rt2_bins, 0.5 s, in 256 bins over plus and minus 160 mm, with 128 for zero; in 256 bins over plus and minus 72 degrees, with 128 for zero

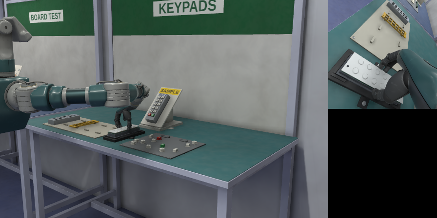R 529 -196 867, 2 1 -100, 1 100 1, 46, tips 15 14 124, 24 75 125, 6 75 125, -10 42 56, -22 42 51. Base. Camera -648 -1428 1300, 76 63 -20, 64 -77 0

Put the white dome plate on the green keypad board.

0 128 128 124 128 128 128 172 128 122 129 128 131 128 128 130 129 128 128 128 128 128 128 128 128 128
